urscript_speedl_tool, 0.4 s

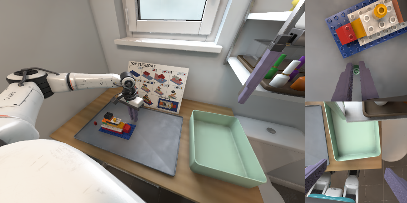R 281 153 161, 0 100 0, 85 0 -52, 128. L -111 475 404, 0 100 0, -85 0 53, 14. Base. Head 31 40. Camera 511, 0 64 77, 100 0 0

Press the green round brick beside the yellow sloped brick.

speedl(in_tool([0.000, 0.000, 0.000, 0.00, 0.00, 0.00]), a=5) # right
rq_move(0) # right
speedl(in_tool([0.088, -0.001, -0.185, 0.01, 0.00, -0.14]), a=5) # left
rq_move(242) # left
set_base([0.000, 0.000, 0.000])
set_head([0.00, 0.00])
